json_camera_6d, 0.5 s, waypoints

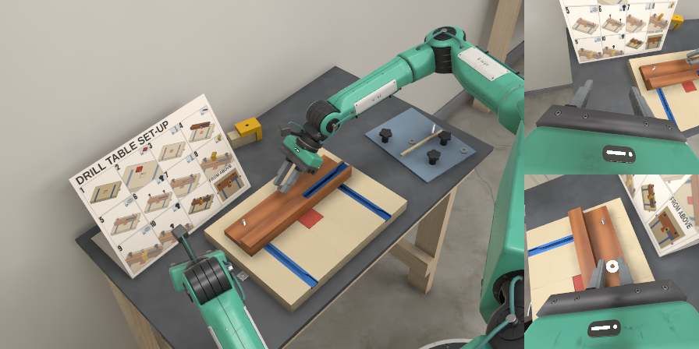R 51 27 1480, -50 81 31, -56 -57 60, 23. L -149 188 1216, -25 -2 97, 92 -31 23, 70. Base. Camera 2013, -7 -69 -72
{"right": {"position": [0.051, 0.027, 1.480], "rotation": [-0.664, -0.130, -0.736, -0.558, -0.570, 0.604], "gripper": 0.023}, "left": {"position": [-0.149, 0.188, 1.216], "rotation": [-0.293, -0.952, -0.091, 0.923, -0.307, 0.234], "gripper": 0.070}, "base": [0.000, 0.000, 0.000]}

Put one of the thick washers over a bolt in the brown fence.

{"right": {"position": [-0.031, 0.088, 1.448], "rotation": [-0.632, -0.106, -0.768, -0.607, -0.548, 0.575], "gripper": 0.000}, "left": {"position": [-0.150, 0.189, 1.216], "rotation": [-0.293, -0.952, -0.091, 0.923, -0.307, 0.233], "gripper": 0.070}, "base": [0.000, -0.001, 0.000]}
